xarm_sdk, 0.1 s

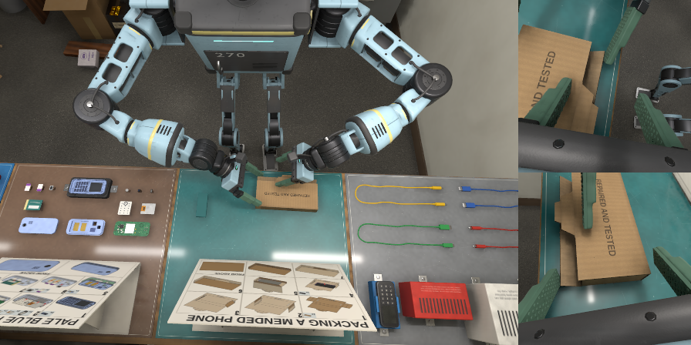R 503 42 38, 26 75 -60, 93 -4 35, 110. L 449 113 44, -2 -65 -76, -100 4 0, 76. Base. Camera 816 50 932, -38 -1 -93, -1 100 0
right.set_servo_cartesian([502.8, 42.3, 37.5, 149.6, -45.6, 110.2])
right.set_gripper_position(850)
left.set_servo_cartesian([449.3, 112.5, 44.0, -179.7, -40.4, -92.5])
left.set_gripper_position(588)
base.move(0.0, 0.0, 0.0)

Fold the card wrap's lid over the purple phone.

right.set_servo_cartesian([504.7, 42.5, 38.5, 149.6, -45.7, 110.2])
left.set_servo_cartesian([449.5, 112.3, 38.4, -181.1, -40.0, -91.6])
left.set_gripper_position(590)
base.move(0.0, -0.2, 0.0)
